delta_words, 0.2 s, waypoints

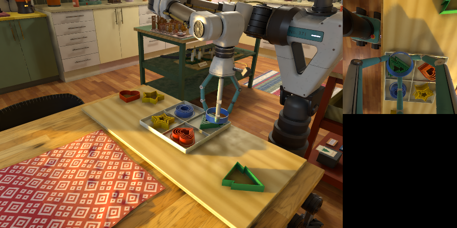R 164 422 742, 0 100 0, -95 0 -32, 75, tips 0 -43 199, 38 22 199, -38 22 199. Base. Camera 503, 0 50 87, 100 -1 0

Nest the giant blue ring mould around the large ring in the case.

R left 53 away 55 cw 3 close 15t500506500i492496499m509495499 B500500500
